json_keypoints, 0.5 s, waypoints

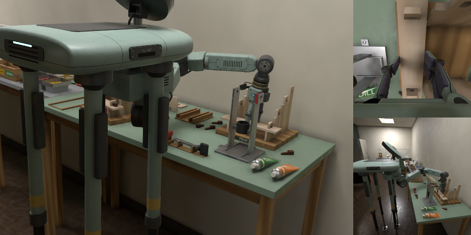R 706 -151 89, 0 13 -99, 100 0 0, 57. Base. Camera -752 -865 594, 76 58 -31, 62 -78 6
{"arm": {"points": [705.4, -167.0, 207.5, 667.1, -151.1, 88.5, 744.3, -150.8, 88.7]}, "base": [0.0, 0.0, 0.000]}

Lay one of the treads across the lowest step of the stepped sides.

{"arm": {"points": [706.1, -167.1, 206.5, 662.2, -151.3, 87.5, 750.6, -150.8, 87.7]}, "base": [-0.1, 0.0, 0.000]}
